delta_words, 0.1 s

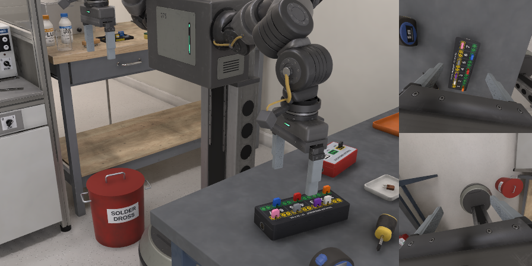R -273 266 1204, 0 100 0, -63 0 77, 110. L 178 398 734, 0 100 1, -40 -1 92, 100. Camera 505, 0 39 92, 100 0 0

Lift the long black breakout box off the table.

R away 1 L right 3 down 1 near 4 tipaway 0
